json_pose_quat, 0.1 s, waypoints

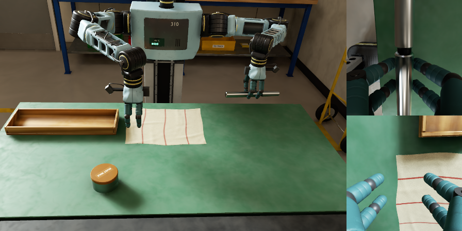R 565 -116 102, 0 0 -100, -100 1 0, 55, tips 19 -36 131, 19 35 131, -19 35 131, -19 -35 131. L 355 361 87, 0 0 -100, 100 4 0, 18, tips 19 17 130, 19 -17 131, -19 -17 131, -19 17 131. Base. Camera 1448 -42 706, -83 6 -56, 4 100 4
{"right": {"position": [0.565, -0.116, 0.102], "rotation": [0.002, 0.704, -0.710, 0.000], "gripper": 0.055, "thumb": [0.019, -0.036, 0.131], "index": [0.019, 0.035, 0.131], "middle": [-0.019, 0.035, 0.131], "ring": [-0.019, -0.035, 0.131]}, "left": {"position": [0.355, 0.361, 0.087], "rotation": [0.001, 0.691, 0.723, 0.000], "gripper": 0.018, "thumb": [0.019, 0.017, 0.130], "index": [0.019, -0.017, 0.131], "middle": [-0.019, -0.017, 0.131], "ring": [-0.019, 0.017, 0.131]}, "base": [0.000, 0.000, 0.000]}

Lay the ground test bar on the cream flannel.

{"right": {"rotation": [-0.001, 0.703, -0.711, 0.000]}, "left": {"position": [0.379, 0.292, 0.093], "rotation": [0.000, 0.688, 0.725, -0.001], "gripper": 0.003, "thumb": [0.019, -0.014, 0.112], "index": [0.019, 0.026, 0.099], "middle": [-0.019, 0.026, 0.098], "ring": [-0.019, -0.027, 0.098]}}
